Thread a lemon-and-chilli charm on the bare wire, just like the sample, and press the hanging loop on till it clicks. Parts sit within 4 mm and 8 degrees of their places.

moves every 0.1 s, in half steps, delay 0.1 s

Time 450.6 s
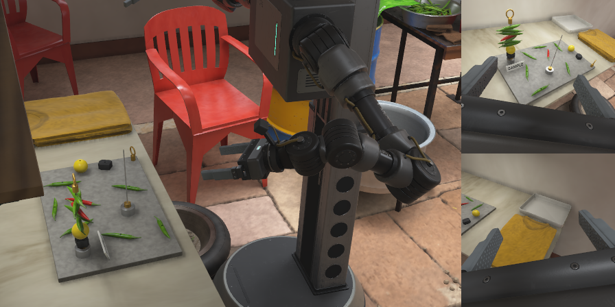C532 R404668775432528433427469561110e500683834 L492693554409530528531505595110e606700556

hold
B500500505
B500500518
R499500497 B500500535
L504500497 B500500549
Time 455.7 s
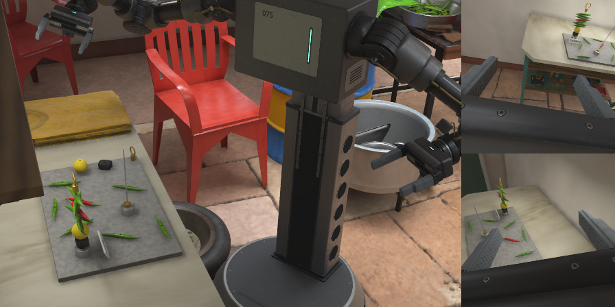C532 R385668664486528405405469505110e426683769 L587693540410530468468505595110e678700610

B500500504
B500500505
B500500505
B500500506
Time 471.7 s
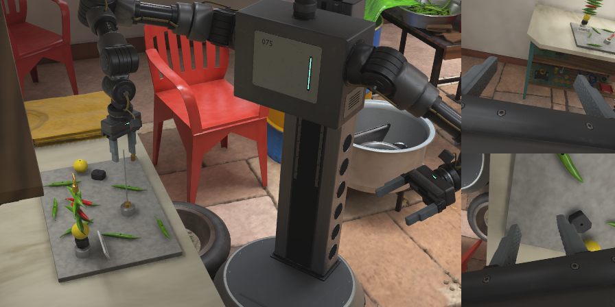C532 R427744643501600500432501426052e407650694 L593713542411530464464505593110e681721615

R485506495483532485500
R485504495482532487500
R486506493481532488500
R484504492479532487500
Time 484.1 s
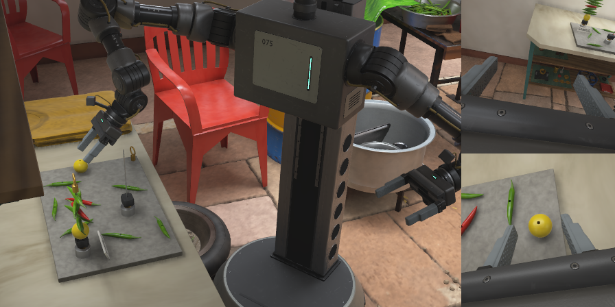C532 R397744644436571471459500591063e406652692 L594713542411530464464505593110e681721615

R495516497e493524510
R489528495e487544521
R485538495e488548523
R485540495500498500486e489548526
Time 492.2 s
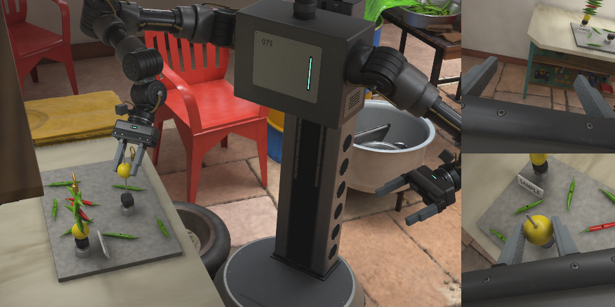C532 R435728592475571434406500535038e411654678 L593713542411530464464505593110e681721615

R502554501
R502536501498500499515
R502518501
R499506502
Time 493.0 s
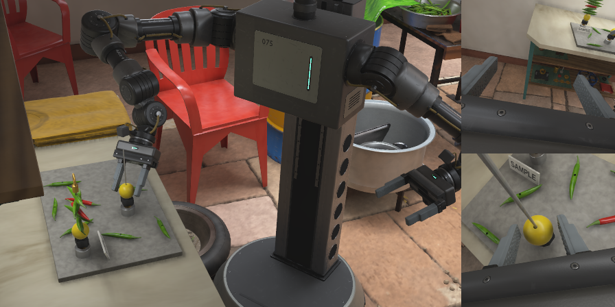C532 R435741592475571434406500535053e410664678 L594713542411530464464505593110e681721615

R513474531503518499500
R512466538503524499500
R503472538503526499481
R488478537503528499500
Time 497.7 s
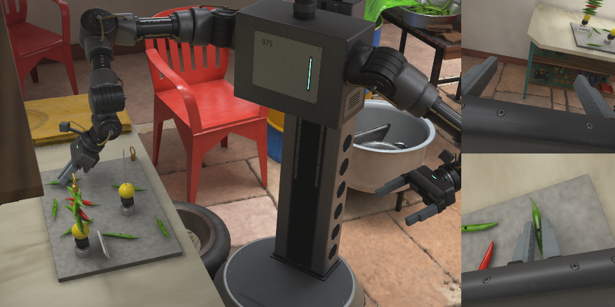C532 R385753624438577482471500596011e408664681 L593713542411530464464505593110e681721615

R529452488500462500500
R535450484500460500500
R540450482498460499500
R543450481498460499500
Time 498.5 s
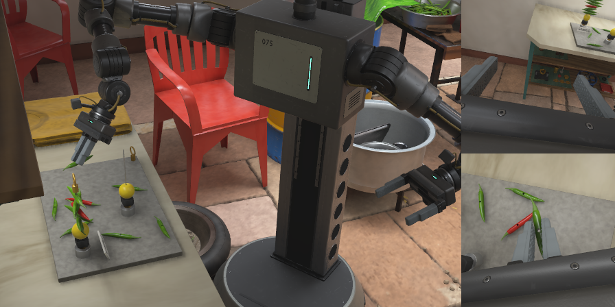C532 R400733617457576452425500566011e405653700 L594713542411530464464505593110e681721615

R545448482501460498500
R547448483500460500500
R546450485500460500500
R546452485498460499500
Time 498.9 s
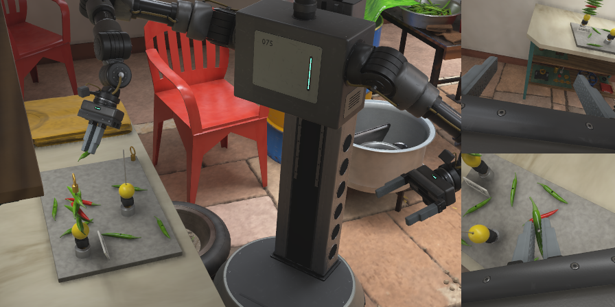C532 R409723614472577442410499543011e405649707 L594713542411530464464505593110e681721615

R546452485499460497500
R547452486500460500500
R548456484500460500500
R548460484500460500500
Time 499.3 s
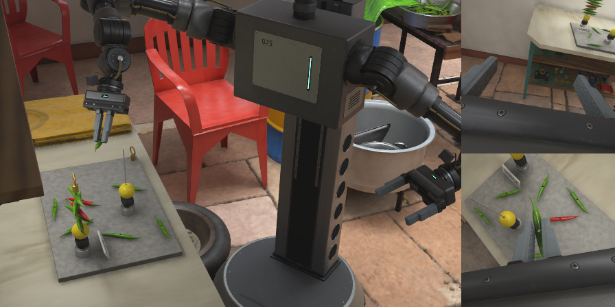C532 R419713611489576436401499516011e405646711 L593713542411530464464505593110e681721615

R547464483501460498500e506480496
R547468481500460500500
R546476480500464500500
R542484479500468500500
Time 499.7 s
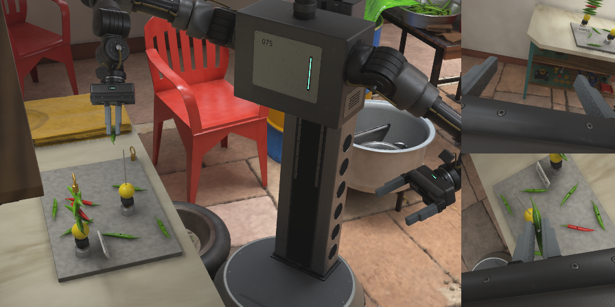C532 R429706607507577436401499488011e406643710 L593713542411530464464505593110e681721615

R532490480500472500500
R525494481500476500500
R518496487499484497500
R514498489499488497500
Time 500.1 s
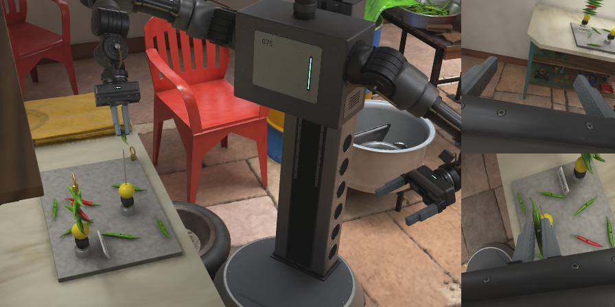C532 R435704603519577439405499469011e407642706 L593713542411530464464505593110e681721615

R507500495
hold
hold
R499500493
R499502484502500501500
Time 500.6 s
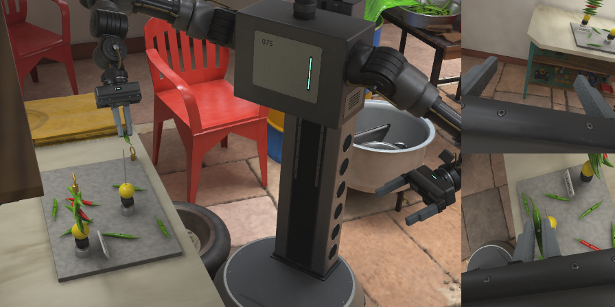C532 R437704602522576440406500466011e407642705 L593713542411530464464505593110e681721615

R500502473
R500504469
R501504467
R501504471
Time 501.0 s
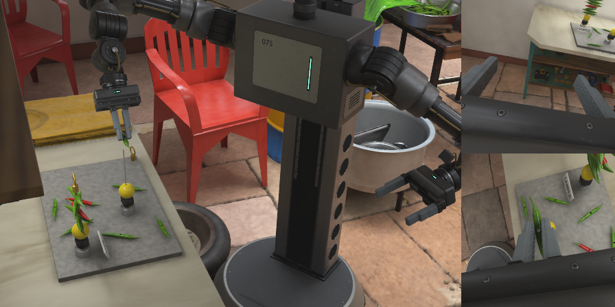C532 R436704598522577440406500466011e408642699 L593713542411530464464505593110e681721615

R500504478
R499506484
R499506493
R500508500
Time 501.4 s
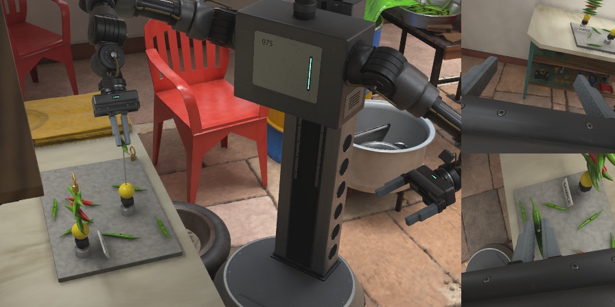C532 R436705593522577440406500466011e409642695 L593713542411530464464505593110e681721615

R499510502
R500516500
R500524500
R500532500
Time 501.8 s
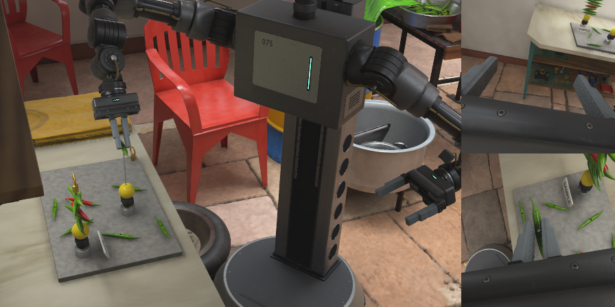C532 R436707592522577440406500466011e408644694 L594713542411530464464505593110e681721615

R500546500e496518494
R500558500
R499568502
R499572502
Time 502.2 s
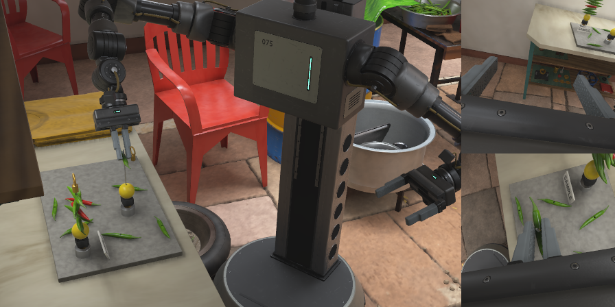C532 R437716592522577440406500466011e408648693 L594713542411530464464505593110e681721615

R499566502
R500554500
R500540500
R500526500500500500513
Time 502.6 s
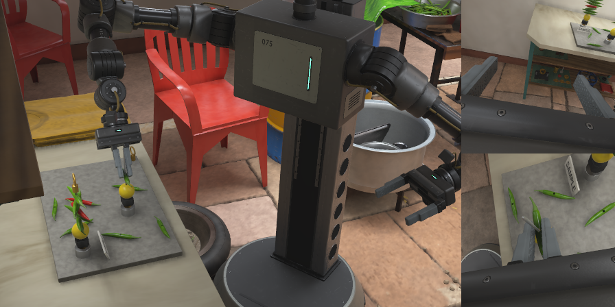C532 R436730592522577440406500466011e406656691 L593713542411530464464505593110e681721615

R500512500
R500504500
hold
hold
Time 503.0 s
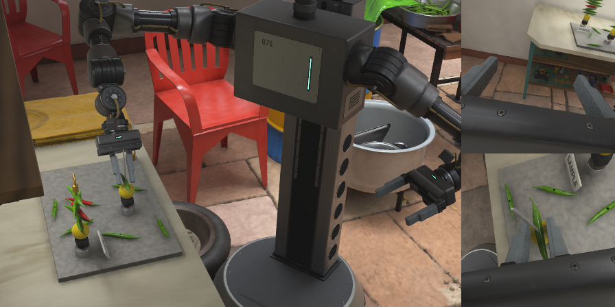C532 R436733592522577440406500466024e406658690 L593713542411530464464505593110e681721615

hold
R500490500504508502500
R499480497507516504500
R501466485509526504500
R502458474510534503510
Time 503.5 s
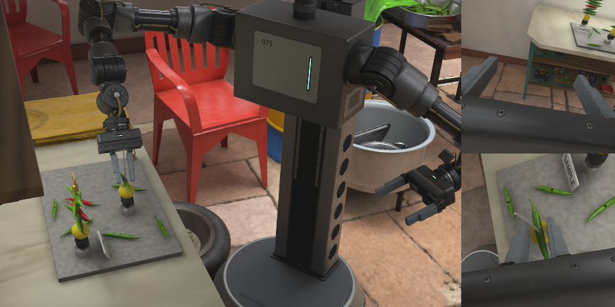C532 R436732592520578441405500469024e407656689 L593713542411530464464505593110e681721615

R499454466508538502500e529450447
R497458462508540502500e535446444
R494464463506540501500
R492470462507540499500
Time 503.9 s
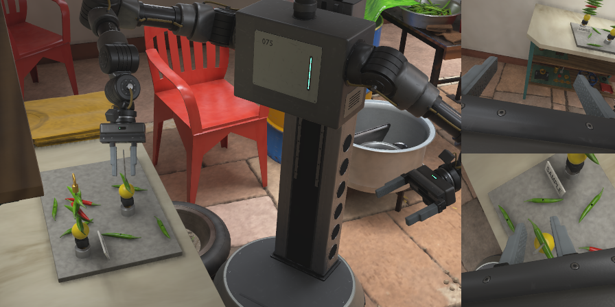C532 R436723586502582443400500496034e412646680 L594713542411530464464505593110e681720615

R493476465507540499500
R494484468504542500500
R495492470504542500500
R496498473504540500500
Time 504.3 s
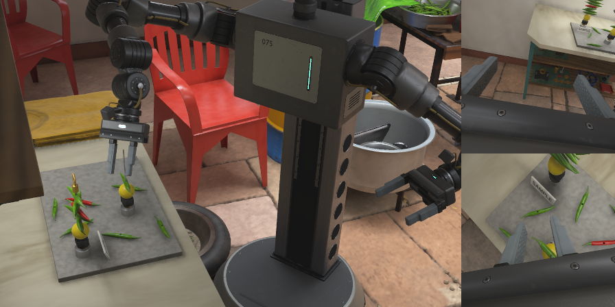C532 R435718579487585448403500524034e420641668 L593713542411530464464505593110e681721615

R496502476504540500500
R498508477503542499500
R499512479504542497500
R500518482504540497500
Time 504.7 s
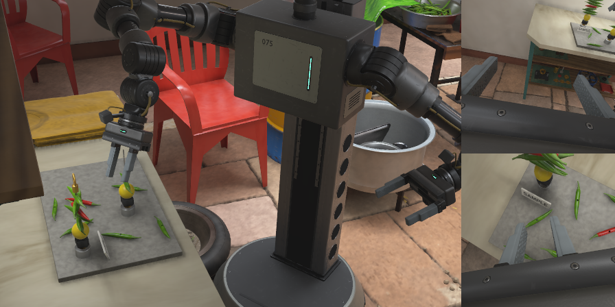C532 R434718573474586456414500551034e428640656 L593713542411530464464505593110e681721615

R502522483503540499500
R503524486503540499500
R505528487504542497500
R504532488504542497500
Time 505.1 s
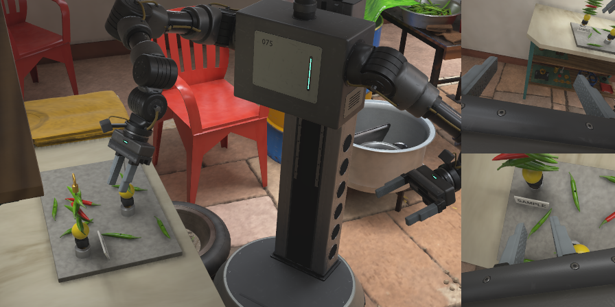C532 R434722570464588467432500574034e437643646 L593713542411530464464505593110e681721615

R504536491503540499500e553526453
R504538493501540498500e558516455
R505538494501540498500e559520458
R504540496501540498500e559530458
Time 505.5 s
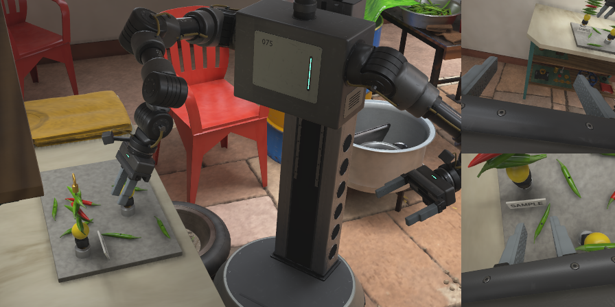C532 R435730568459589480457500590034e448648636 L593713542411530464464505593110e681720615

R504542497501542498500e557540462
R501544498501540498500e556546465
R502544501502540496500e557558466
R499546502500540496500
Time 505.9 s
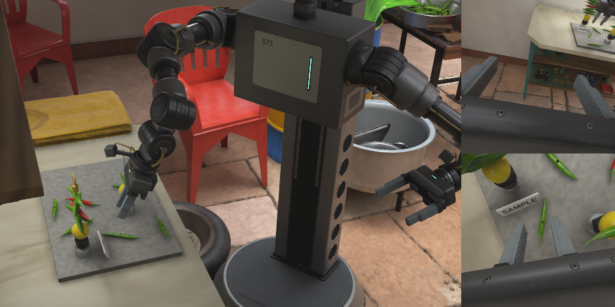C532 R435738567456590493484500599034e460656628 L594713542411530464464505593110e681720615

R499542502499536497500
R496536503500532500500
R496528504500524500500
R499516502500516500500
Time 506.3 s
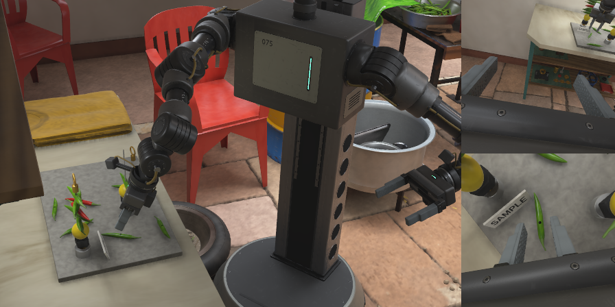C532 R435747567458591505510499599034e472670622 L593713542411530464464505593110e681721615

R500508500500508500500
R501502498
hold
hold
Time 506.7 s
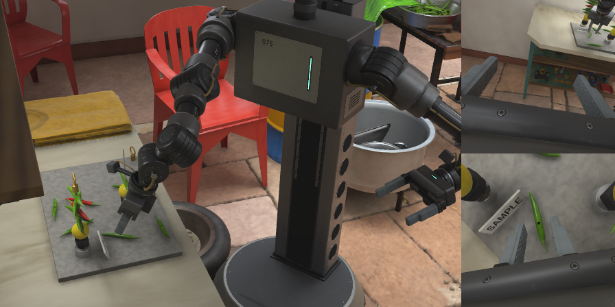C532 R435749567459591508518499598034e480677621 L594713542411530464464505593110e681721615

hold
R496510500e495500502
R493522501e490502502
R493530501
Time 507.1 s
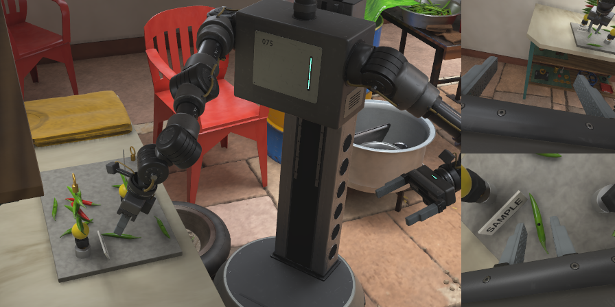C532 R435750567459591508518499598034e479677621 L594713542411530464464505593110e681721615

R495530502498500499486e486504502
R496522503e485498504
R496512503e486494502
R499506502e493496501
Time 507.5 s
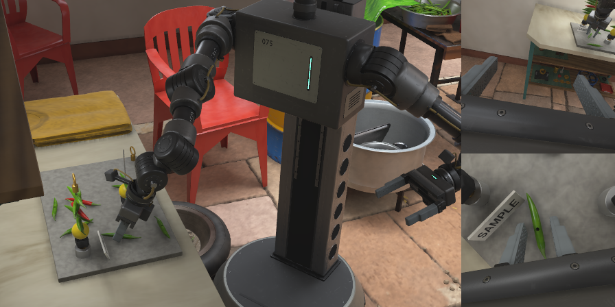C532 R434755568459591508518500598034e477678621 L593713542411530464464505593110e681720615

hold
R500500500
R500500500500500500488
hold
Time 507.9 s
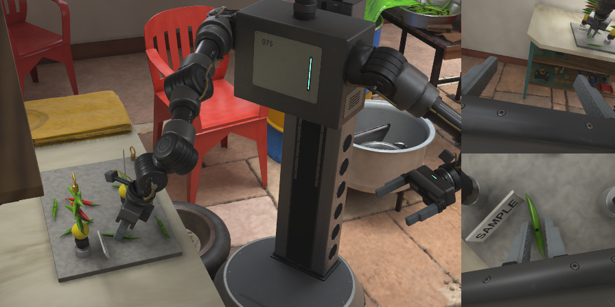C532 R434756568459591507518500598020e476678621 L594713542411530464464505593110e681721615

hold
R499502502
R499502502500500500497
R499500502500500500497
R500500500500500500497
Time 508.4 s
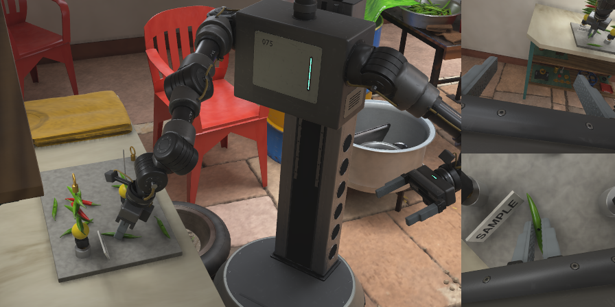C532 R433756568459591507518500598011e476678621 L594713542411530464464505593110e681721615

R500502500500500500504
hold
hold
hold
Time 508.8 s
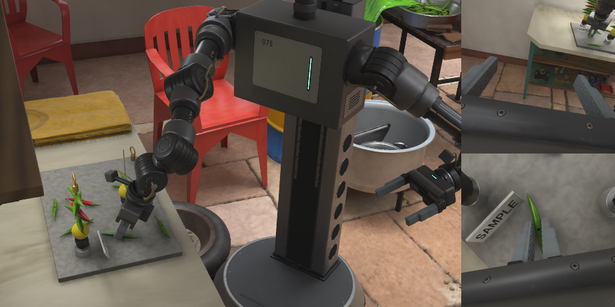C532 R433756568458591507518500598011e476678621 L594713542411530464464505593110e681721615

hold
R497476496500492500500
R497448496500482500500
R496416503500472500500
R502404510501464498500
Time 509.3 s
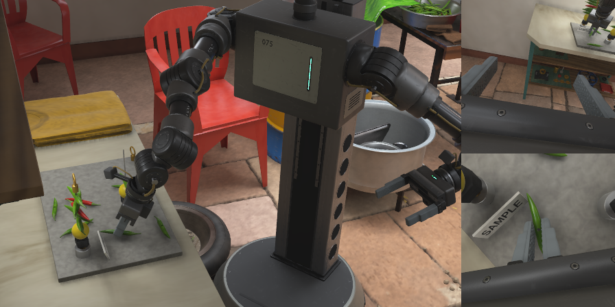C532 R433753567458591506514500599011e472671622 L594713541411530464464505593110e681721615

R501402516501460498500e433378545 L499498502
R502412519500460500500
R502422523500460500500
R505430525501458498500
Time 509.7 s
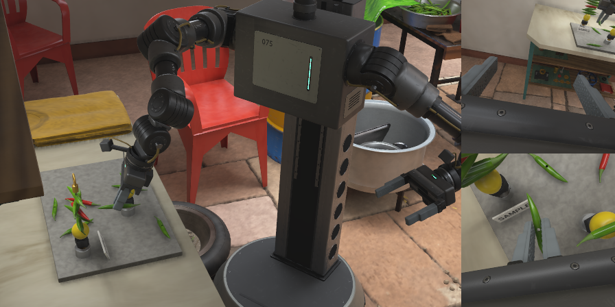C532 R433733570458590494485500599011e458647631 L593713542411530464464505593110e681721615

R504440529501458498500
R504446529500460500500
R504450531500460500500
R505456530501458498500
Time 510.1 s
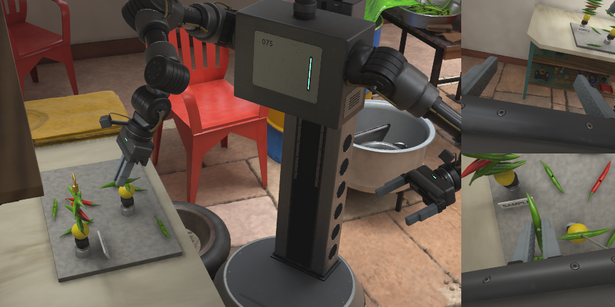C532 R434720575461590482457500590011e448633642 L593713542411530464464505593110e681721615

R504462531501458498500
R505464530500460500500
R504468527500460500500
R505472525500460500500e470472554
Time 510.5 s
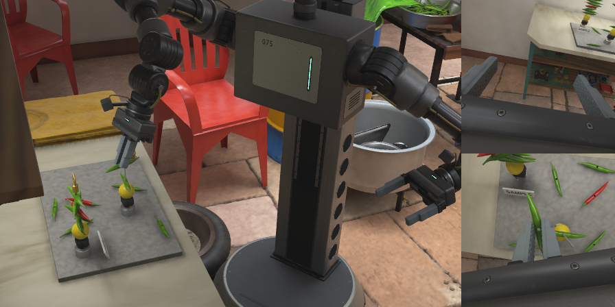C532 R436711582468590472433500574011e440624655 L593713542411530464464505593110e681721615

R504474524501458498500
R504476524501458498500
R501480525500458500500
R499486529500460500500
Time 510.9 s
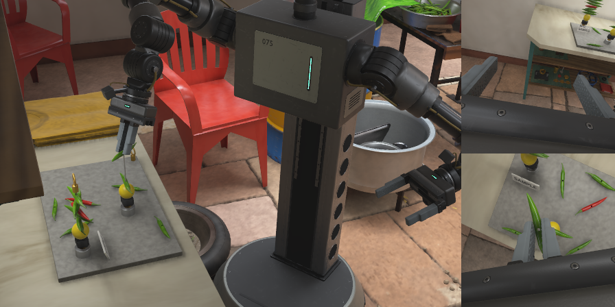C532 R437706587478591464414500551011e433620666 L594713542411530464464505593110e681720615

R498490535500460500500
R498494539501458498500
R501498543501458498500
R502500541500460500500
